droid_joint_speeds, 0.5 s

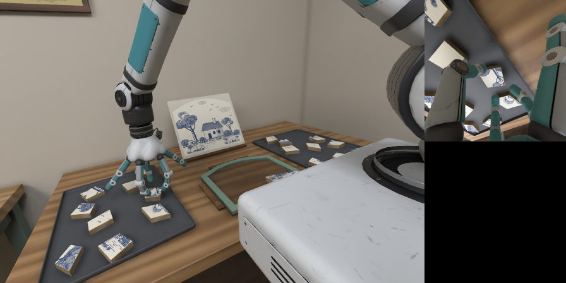R joints -31 36 102 0 43 -152, 526 278 46, 0 0 -100, -100 -5 0, 61, tips 0 -39 146, 112 -37 129, 23 31 147, -23 31 147, -113 -37 129. Torso joints 692. Base. Camera -8 317 341, 86 -38 -34, -43 -90 -9

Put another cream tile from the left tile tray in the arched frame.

[-0.01, 0.08, -0.01, -0.01, -0.08, 0.01, 0.62, 0.000, 0.000, 0.000, 0.000, 0.000, 0.000, -0.001, -0.002, 0.000, 0.001, -0.002, 0.000, 0.000, 0.000, 0.000, 0.000, 0.000, 0.000, 0.000]
